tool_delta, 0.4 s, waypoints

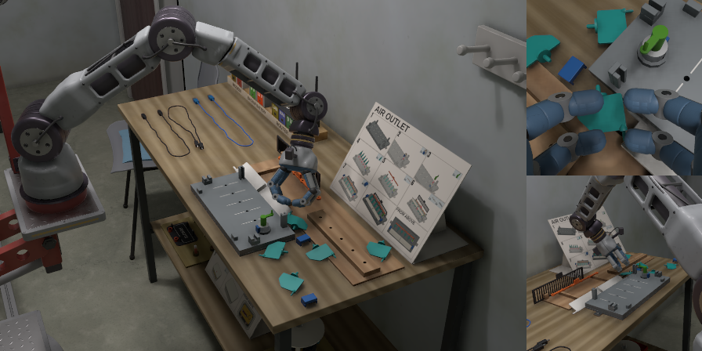R 56 925 1357, -19 81 -56, -93 4 37, 14, tips 18 -15 131, 18 15 131, -18 16 131, -18 -15 131. Base. Camera 980, -1 52 85, 100 1 0

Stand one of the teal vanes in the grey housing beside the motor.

R512484498487475555501t500499500i500500500m500500500r500500500 B500500500
